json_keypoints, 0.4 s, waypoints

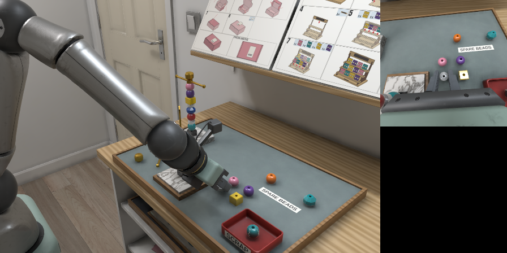R 480 -304 47, 64 -1 -77, -1 -100 0, 22. Camera 30 -779 525, 54 71 -44, 78 -62 -4
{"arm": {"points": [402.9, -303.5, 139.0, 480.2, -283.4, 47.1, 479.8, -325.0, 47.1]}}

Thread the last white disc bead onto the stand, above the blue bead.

{"arm": {"points": [392.0, -291.9, 229.7, 469.1, -282.6, 137.7, 469.0, -302.6, 137.7]}}
